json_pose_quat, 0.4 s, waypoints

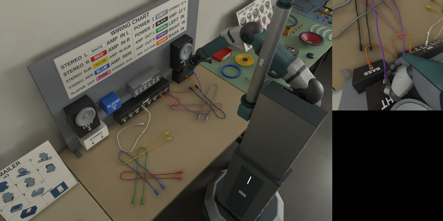R 89 694 169, 52 68 -51, -70 1 -71, 2, tips 17 34 107, 19 57 108, 6 46 62. Base. Camera -920 -164 1326, 44 46 -77, 72 -70 0
{"arm": {"position": [0.089, 0.694, 0.169], "rotation": [0.494, -0.704, 0.510, -0.014], "gripper": 0.002, "thumb": [0.017, 0.034, 0.107], "index": [0.019, 0.057, 0.108], "middle": [0.006, 0.046, 0.062]}, "base": [0.000, 0.000, 0.000]}

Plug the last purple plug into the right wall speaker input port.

{"arm": {"position": [0.089, 0.696, 0.169], "rotation": [0.493, -0.705, 0.509, -0.013], "gripper": 0.000, "thumb": [0.018, 0.041, 0.104], "index": [0.020, 0.050, 0.104], "middle": [0.006, 0.045, 0.063]}}
